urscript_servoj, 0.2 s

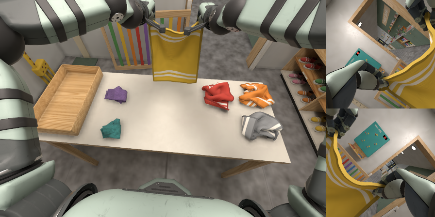R joints 135 11 39 83 28 14 -20, 697 -80 382, 49 6 -87, 86 10 50, 0, tips 12 33 105, 18 43 106, 2 43 106, -10 38 102. L joints 125 23 60 82 39 21 -38, 699 100 386, 50 -5 -87, -86 11 -50, 0, tips 12 -32 106, 17 -45 106, 2 -40 107, -11 -38 102. Torso joints 748. Base. Head 5 58. Camera 124 7 687, 52 5 -85, 9 -100 0
servoj([2.3603, 0.1902, 0.6886, 1.4569, 0.4876, 0.2458, -0.3446]) # right
rq_move(255) # right
set_thumb([0.012, 0.033, 0.105]) # right
set_index([0.018, 0.043, 0.106]) # right
set_middle([0.002, 0.043, 0.106]) # right
set_ring([-0.010, 0.038, 0.102]) # right
servoj([2.1866, 0.3953, 1.0497, 1.4388, 0.6724, 0.3583, -0.6573]) # left
rq_move(255) # left
set_thumb([0.012, -0.032, 0.106]) # left
set_index([0.017, -0.045, 0.106]) # left
set_middle([0.002, -0.040, 0.107]) # left
set_ring([-0.011, -0.038, 0.102]) # left
set_torso([0.748])
set_base([0.000, 0.000, 0.0000])
set_head([0.0887, 1.0137])

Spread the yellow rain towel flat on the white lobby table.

servoj([2.3487, 0.1815, 0.6850, 1.4320, 0.4803, 0.2445, -0.3497]) # right
set_thumb([0.016, 0.067, 0.088]) # right
set_index([0.015, 0.022, 0.096]) # right
set_middle([0.004, 0.032, 0.100]) # right
servoj([2.1801, 0.3853, 1.0451, 1.4152, 0.6619, 0.3554, -0.6640]) # left
set_thumb([0.016, -0.067, 0.088]) # left
set_index([0.016, -0.026, 0.098]) # left
set_middle([0.005, -0.029, 0.100]) # left
set_base([0.000, 0.000, -0.0004])
